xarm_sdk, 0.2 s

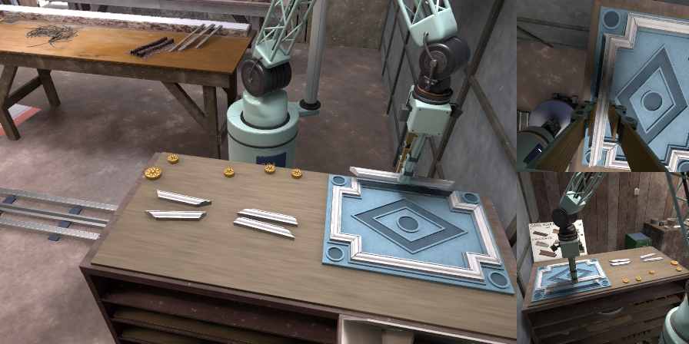R 580 255 95, 1 -2 -100, 89 -45 2, 24. Base. Camera 1277 -378 786, -74 21 -64, 26 96 1
arm.set_servo_cartesian([579.8, 254.8, 95.0, 179.0, 0.9, 63.4])
arm.set_gripper_position(117)
base.move(0.0, 0.0, 0.0)

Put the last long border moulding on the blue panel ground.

arm.set_servo_cartesian([576.3, 270.9, 79.6, 179.9, -0.1, 63.4])
arm.set_gripper_position(73)
base.move(-0.1, -0.2, 0.0)
